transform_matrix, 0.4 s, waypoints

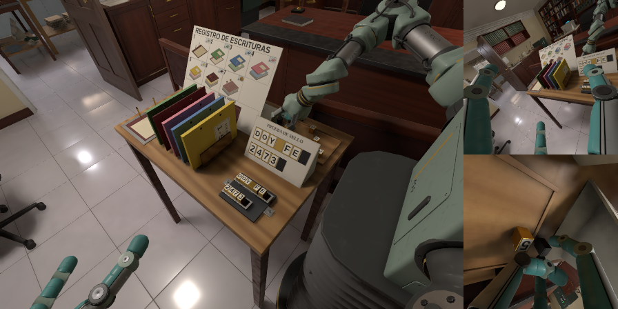R 492 -265 873, 52 -12 -85, 83 -19 53, 35, tips 0 29 102, 21 12 147, -21 12 147. L 433 389 1175, 54 -84 -7, -84 -54 -3, 142, tips 0 82 147, 71 -41 147, -71 -41 147. Camera 211 345 1411, 46 -51 -73, -80 -60 -8
right matrix: 0.220 0.827 0.517 0.492 0.975 -0.185 -0.119 -0.265 -0.002 0.530 -0.848 0.873; gripper: 0.035; thumb: 0.000 0.029 0.102; index: 0.021 0.012 0.147; middle: -0.021 0.012 0.147
left matrix: 0.011 -0.839 0.544 0.433 -0.078 -0.543 -0.836 0.389 0.997 -0.033 -0.071 1.175; gripper: 0.142; thumb: 0.000 0.082 0.147; index: 0.071 -0.041 0.147; middle: -0.071 -0.041 0.147

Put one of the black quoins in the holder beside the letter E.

right matrix: 0.220 0.828 0.516 0.492 0.975 -0.185 -0.118 -0.266 -0.002 0.530 -0.848 0.873; gripper: 0.026; index: 0.013 0.007 0.147; middle: -0.015 0.009 0.147
left matrix: 0.011 -0.839 0.544 0.434 -0.078 -0.543 -0.836 0.389 0.997 -0.033 -0.072 1.175
